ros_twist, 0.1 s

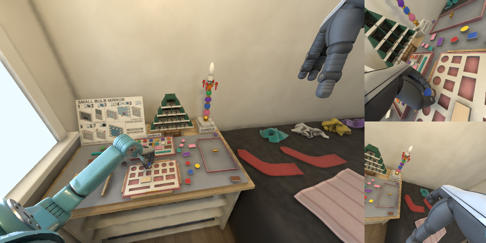R 470 -46 1298, 0 0 -100, 100 0 0, 96, tips 15 -12 123, 21 106 124, 4 106 125. L 451 409 817, -9 1 -100, -99 -14 9, 19, tips 15 -27 125, 22 -61 126, 4 -63 125. Base. Head 29 33. Camera 154 44 1360, 73 41 -54, 49 -87 0

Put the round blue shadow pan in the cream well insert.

right_twist: {linear: {x: 0.000, y: 0.000, z: 0.000}, angular: {x: 0.00, y: 0.00, z: 0.00}}
right_gripper: {position: 0.096}
right_thumb: {thumb_x: 0.000, thumb_y: 0.000, thumb_z: 0.000}
right_index: {index_x: 0.000, index_y: 0.000, index_z: 0.000}
right_middle: {middle_x: 0.000, middle_y: 0.000, middle_z: 0.000}
left_twist: {linear: {x: 0.008, y: -0.010, z: -0.042}, angular: {x: 0.00, y: 0.00, z: 0.00}}
left_gripper: {position: 0.004}
left_thumb: {thumb_x: 0.000, thumb_y: 0.000, thumb_z: 0.000}
left_index: {index_x: 0.000, index_y: 0.000, index_z: 0.000}
left_middle: {middle_x: 0.000, middle_y: 0.000, middle_z: 0.000}
cmd_vel: {linear: {x: 0.000, y: 0.000}, angular: {z: 0.00}}
head: {pan: 0.00, tilt: 0.00}
